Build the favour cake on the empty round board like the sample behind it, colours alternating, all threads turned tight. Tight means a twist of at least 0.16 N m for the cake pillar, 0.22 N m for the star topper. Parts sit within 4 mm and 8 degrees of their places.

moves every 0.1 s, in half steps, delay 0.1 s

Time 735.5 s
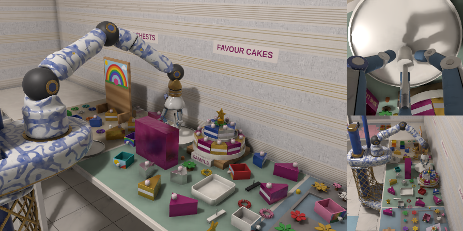C521 R504638574500600500599500516036t500474647i523513646m477513646e436534556

R500500500500384500500i501500500
R499500501500384500500
R500498500499384501500e517490480
R500498500499384501500
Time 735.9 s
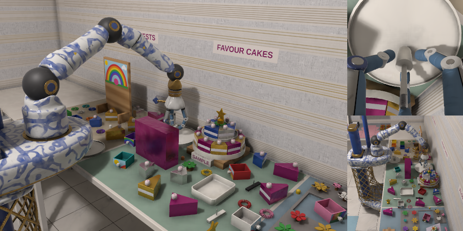C521 R504638574500600500554500584038t500473646i523513646m477513646e440530551

R500500500500384500500
R500500500501382501500
R500500500501382501500t500502500i498499500m502499500
R500500500500384500500t500503499i496498499m504498499e518494478
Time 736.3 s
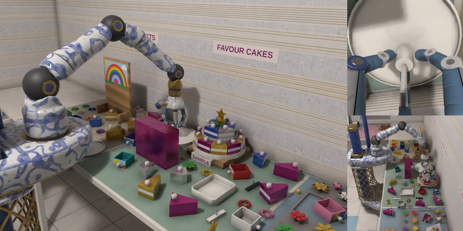C521 R504638574500600500473500596037t500473646i523513646m477513646e445528545

R500500500500384500500t500501500i499499500m501499500
R499500501500384500500t500503499i496498498m504498498
R501500501500388500500t500508498i490495496m510495496
R500498500500404500500t500501500i499500500m501500500
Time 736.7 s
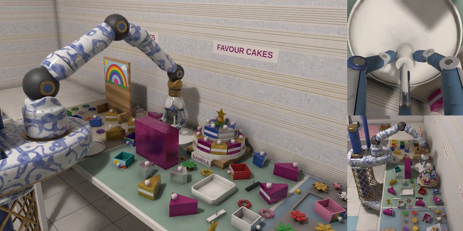C521 R504639574500600500415500553030t500476646i520511645m481511645e448527541

R500498500500430500500t500503499i495497499m504497499
R500498500500460500500t500507497i490492495m509495496
R500500500500490500500t500510496i487491493m512493494
R501500499500524500500t500510496i486490493m512494494e492500511
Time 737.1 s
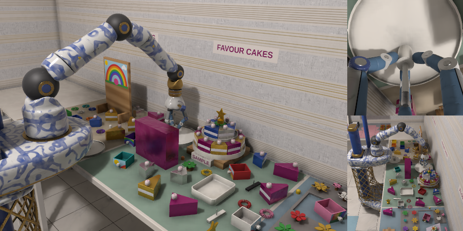C521 R504639574500600500401500513023t500479645i517512645m485508644e450526537

R501500499500554500500t500508497i489492495m509495496
R500500500500584500500t500506498i492493496m506496497
R500500500500604500500t500507497i490493495m508495496
R500500500500614500500t500509496i488492494m510494495
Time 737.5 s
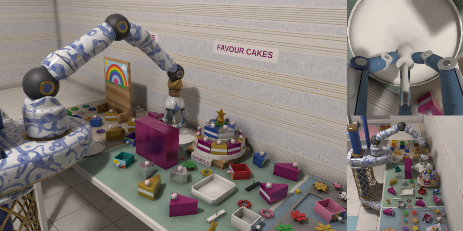C521 R504639574500600500422500563023t500479645i517511645m485509644e448527541

R499500499500616500500t500510496i486491493m511494494
R499500499500618500500e477510530
R499500499500616500500i487491494
R499500499500618500500
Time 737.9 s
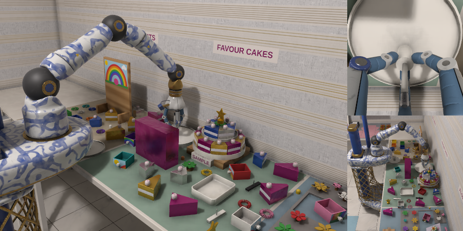C521 R504639574500600500495500600023t500479645i516511645m485508644e443529547

R497502500500618500500
R497502500500616500500
R497502500499618501500e478518529
R496502502499618501500
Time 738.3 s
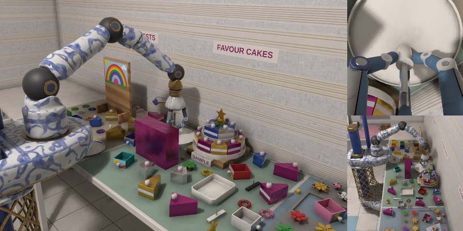C521 R504639574500600500563500577023t500479645i516511645m484508644e441530550

R496502502500618500500
R496502502500618500500
R496502502500616500500
R497502503500616500500i489490493m513494494e479522524
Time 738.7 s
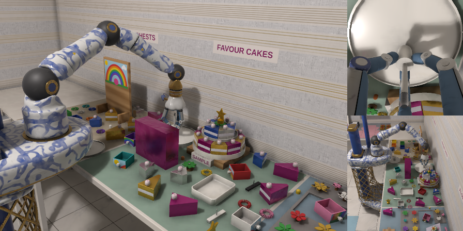C521 R504639573500600500600500492023t500480645i515511645m484508644e436535556

R497502503500616500500
R497502503500618500500
R499502504500618500500
R500502503499616499500
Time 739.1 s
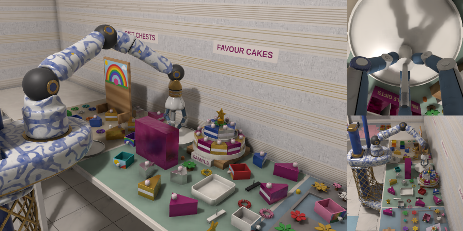C521 R504639573500600500569500427023t500480645i516511645m484509645e433538560

R500502503499616499500e485524519
R500502503500616500500
R500502503500614500500
R501502501500596500500e490522513
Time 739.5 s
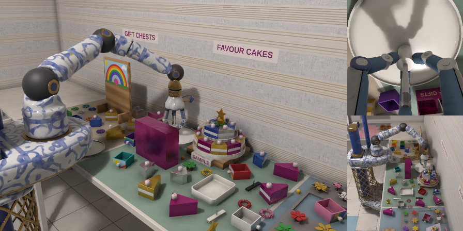C521 R503639574500600500492500400023t500480645i516512645m485509645e431542563

R501502501500572500500
R501502501500540500500
R503502500500514500500
hold
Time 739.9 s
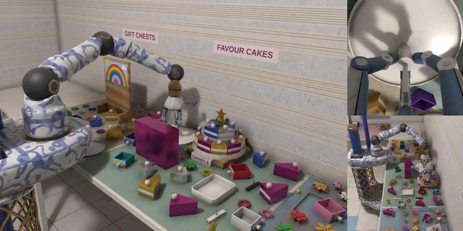C521 R503639574500600500450500413023t500480645i516512645m485509645e429545565

R503502500500500500500
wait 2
R503500500t500507498i491491495m509494496
R503500500500494500500t500502499i497497499m503498499
R503500500500472500500t500499500i501500500m499500500
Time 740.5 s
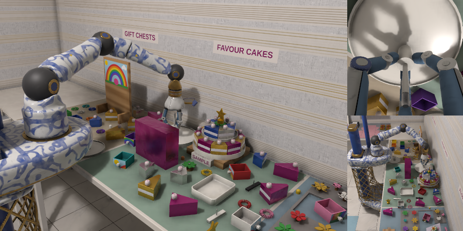C521 R503638574500600500450500414023t500480646i516512646m485509645e429545565

R503500500500446500500t500499500i501500500m499501500
R503500500500416500500t500498500i502500500m499501500
R500500500500394500500t500497500i502500500e510484490
R500500500500384500500t500498500i502501500m500501499
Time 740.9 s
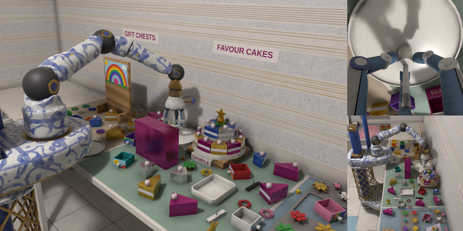C521 R504638574500600500493500400028t500478646i518513646m481510646e430543564

R500500500500384500500m500501499
R500500500501382501500m500501499e511482486
R500498500501384501500m501501499
R500500500500384500500
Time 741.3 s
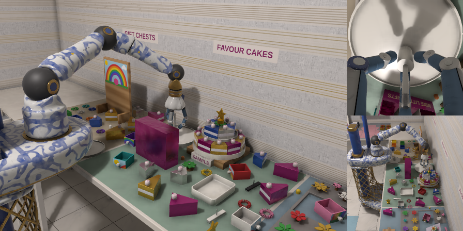C521 R504639574500600500570500429031t500476646i520514646m481511645e433539561

R500500500500384500500
R500500500500382500500m501500500
R500498500501384501500e515484481
R500498500500384500500
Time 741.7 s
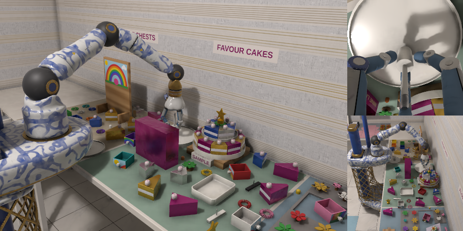C521 R504639574500600500599500515031t500476646i520514646m481512645e436534556

R500500500500384500500
R500500500500384500500
R500498500500384500500
R500498500499382501500t500499500i501500500m498500501
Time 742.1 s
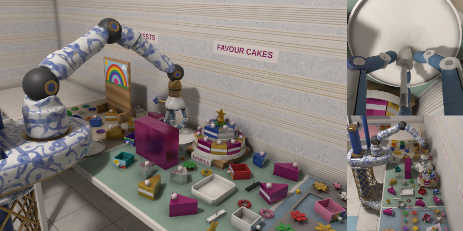C521 R504639574500600500563500577031t500476646i520514646m481512645e439531552

R500498500499382501500t500498500i502500500m497501501e518490478
R500500500500384500500t500497501i503500501m496501502
R499500501501384501500t500500501i501499500m499500501
R500500500500386500500t500502500i496497499m503498500
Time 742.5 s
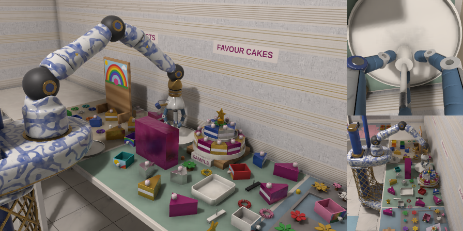C521 R504639574500600500473500596035t500474646i522513646m478513646e444528545

R500500500500384500500t500501500i499499500m501500500e518494476
R500500500500384500500t500504499i495497499m505497499
R500500500500386500500t500500501i501500501m499501501
R500500500500404500500m498501501
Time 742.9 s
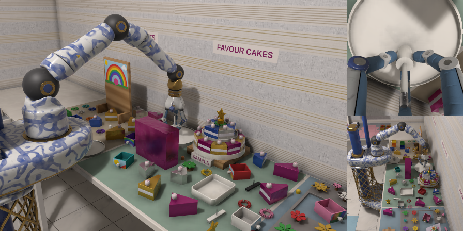C521 R504639574500600500416500554028t500477646i519511646m482511646e447527541

R500500500500428500500t500501501m501499501
R500498500500460500500t500505500m504497500
R500498500500486500500t500504500i499500500m502498500
Rt500506498i492495497m507496497
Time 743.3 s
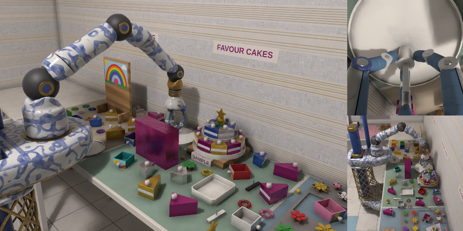C521 R504639574500600500401500512027t500479647i520512647m482510647e450526537

Rt500510495i486492494m512494494
Rt500513493i482490491m515491491
R500500500500504500500m514492492
R500500500500526500500i484490492
R500498500500552500500t500508497i489493495m508495496e488500516
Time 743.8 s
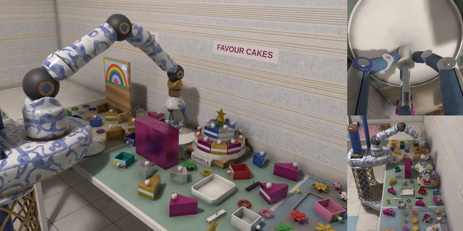C521 R504639574500600500401500515022t500481646i518511646m485508645e450527538

R500498500500582500500
R500500500500604500500
R499500499500614500500t500510496i487492494m510494495
R497500500500616500500t500512495i486492493m511493494e477508530
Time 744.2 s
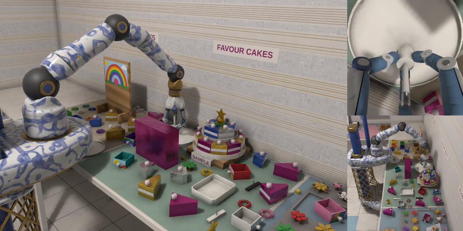C521 R504639574500600500422500563023t500480646i518510646m485508646e448527541

R497500500500618500500t500513494i484491492m513493493
R497500500500618500500i485491492
R497500500500616500500
R497500500500618500500
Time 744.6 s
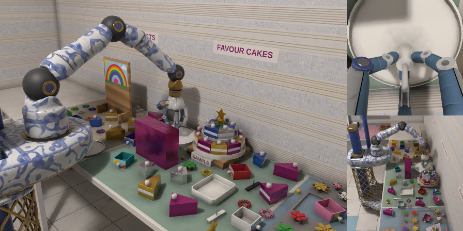C521 R504639574500600500495500600023t500480646i517510646m484508646e443529547

R497500500500616500500e478514529
R497500503500616500500
R497500503500616500500
R497500503500618500500
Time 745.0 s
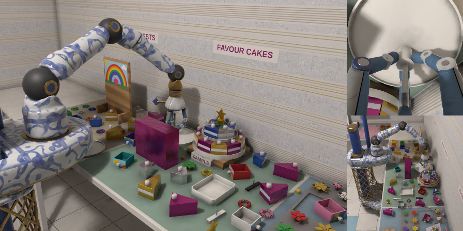C521 R504639574500600500578500562023t500480646i517510646m484508646e438532553

R497500503500618500500
R497500503500618500500i487489492e481522526
R497500503500616500500
R500500503500614500500
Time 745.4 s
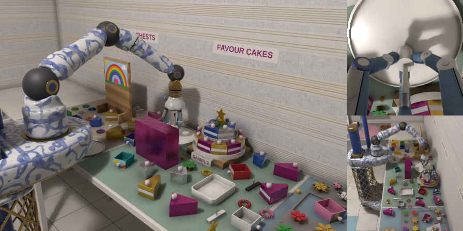C521 R504639573500600500598500482023t500481646i517511646m484508646e435536558

R500500503500616500500m515492492
R500500503499616499500
R500500503499616499500e483526520
R500502503500616500500
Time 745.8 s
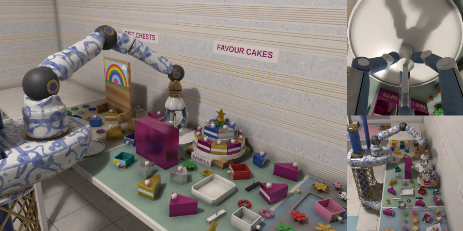C521 R504639574500600500561500421023t500481646i517510646m484509646e433539561

R501500501500616500500
R501502501499614499500
R501500501499596499500m514491492
R503500500500572500500e495516509
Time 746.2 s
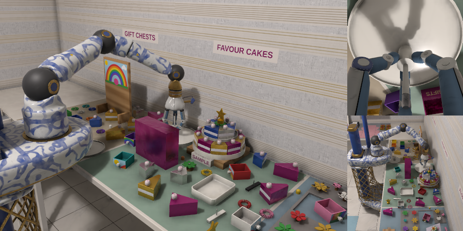C521 R503639574500600500474500404023t500481646i518511646m484509646e430544564

R503502500500542500500
R501500499
hold
hold
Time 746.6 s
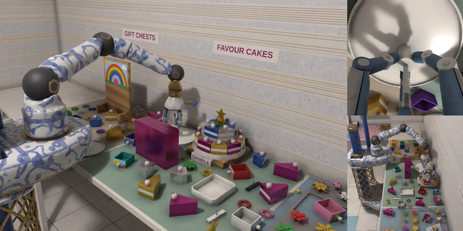C521 R503639574500600500450500414023t500481646i518511646m484509646e429546565

Rt500509496i489491494m510493494
R501498499500494500500t500503499i496497499m503497499
R501498499500474500500t500499500i501500500m499500500
R503500500500446500500t500499500i501501500m499501500
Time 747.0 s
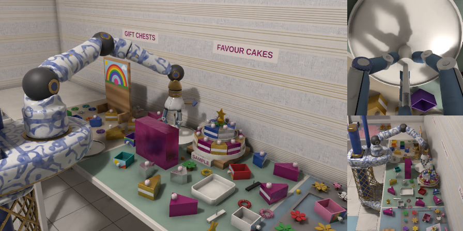C521 R504639574500600500453500412024t500480646i518511646m483509646e429546565

R501500499500416500500t500498500i502500500m499502500
R500500500500394500500t500498500i502501500m499502500e507484490
R500498500500386500500t500495500i504502500m497503500
R500498500501384501500m496503500
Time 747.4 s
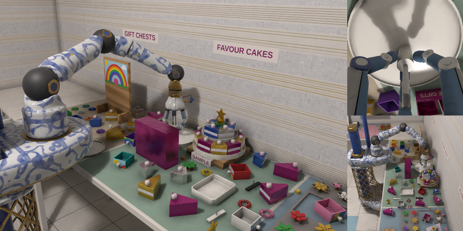C521 R504639574500600500524500403031t500477646i521512646m480511646e431542563

R500500500501382501500t500497500e515480484
R500500500500382500500t500498500
R500500500500382500500
R500498500500382500500
